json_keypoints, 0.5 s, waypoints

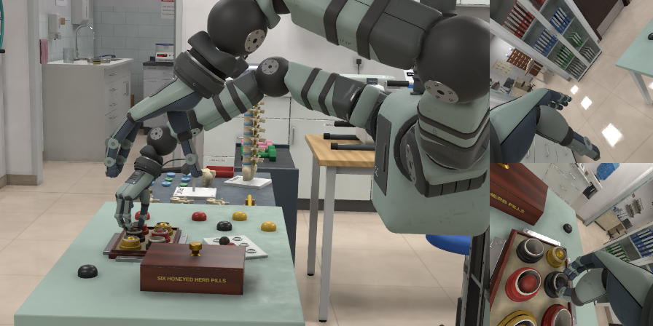R 620 -262 49, -1 0 -100, 60 80 -1, 22, tips 13 22 105, 20 57 105, 5 57 105, -8 34 48. L 468 377 309, 0 0 -100, -100 0 0, 81, tips 13 10 103, 18 -89 104, 3 -89 105, -11 -90 102. Base. Camera 329 1215 482, 3 -98 -19, -100 -4 3
{"right": {"points": [620.9, -261.6, 169.2, 607.5, -278.8, 49.4, 632.6, -245.3, 49.1], "thumb": [12.9, 22.1, 104.6], "index": [20.4, 56.5, 105.5], "middle": [5.2, 56.6, 105.4], "ring": [-8.2, 34.4, 47.6]}, "left": {"points": [468.1, 376.9, 428.9, 417.6, 376.9, 309.0, 518.2, 376.9, 308.8], "thumb": [12.6, 10.3, 103.3], "index": [17.7, -89.0, 104.3], "middle": [3.4, -89.5, 105.3], "ring": [-10.6, -90.1, 102.1]}, "base": [0.0, 0.0, 0.000]}

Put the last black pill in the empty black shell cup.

{"right": {"points": [580.3, -260.6, 197.0, 560.4, -284.6, 77.1, 597.5, -235.3, 76.9], "thumb": [12.9, 12.1, 104.6], "index": [20.4, 66.5, 105.5], "middle": [5.2, 66.6, 105.4], "ring": [-8.2, 34.0, 54.7]}, "left": {"points": [468.3, 376.9, 428.7, 417.9, 376.9, 308.7, 518.5, 376.9, 308.6]}, "base": [-0.5, -0.2, 0.000]}
